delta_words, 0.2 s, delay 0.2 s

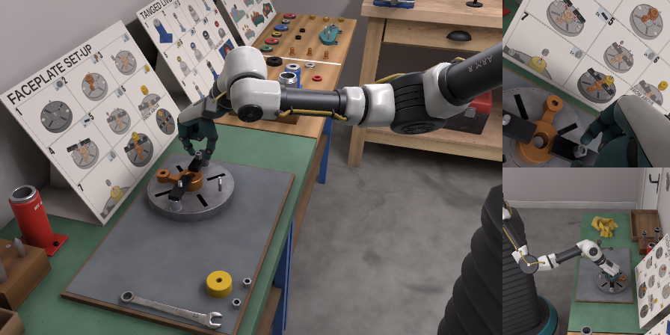R -109 543 808, 1 100 1, -90 1 43, 9, tips 15 29 124, 15 65 125, 6 43 70, -10 41 62, -21 39 56. Base. Camera 633, 0 58 81, 100 0 0

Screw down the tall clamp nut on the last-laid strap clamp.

R up 1 away 1 tipnear 1 ccw 41 open 1t500500500i500500500m500501504r500500503l500500503 B500500500
